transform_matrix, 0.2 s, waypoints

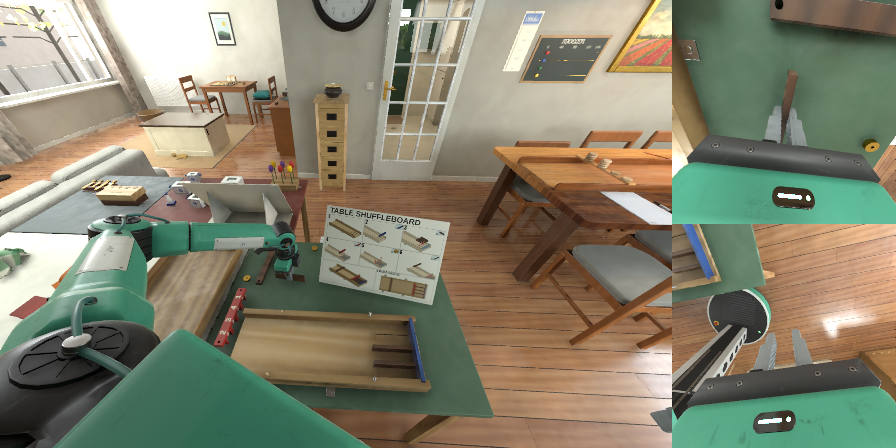R 385 -356 341, 0 1 -100, 40 -92 0, 24. L 526 421 38, -1 0 -100, 96 27 -1, 9. Base. Head 26 40. Camera 131 37 740, 69 33 -65, 43 -90 0
right matrix: 0.918 0.396 0.002 0.385 0.396 -0.918 0.006 -0.356 0.004 -0.005 -1.000 0.341; gripper: 0.024
left matrix: -0.274 0.962 -0.014 0.526 0.962 0.274 0.002 0.421 0.006 -0.013 -1.000 0.038; gripper: 0.009
base: 0.000 0.000 0.000
head: 0.449 0.701

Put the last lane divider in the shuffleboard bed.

right matrix: 0.918 0.396 0.002 0.384 0.396 -0.918 0.006 -0.357 0.004 -0.005 -1.000 0.341
left matrix: -0.164 0.986 -0.012 0.511 0.986 0.164 -0.001 0.420 0.001 -0.012 -1.000 0.068; gripper: 0.000
head: 0.447 0.701
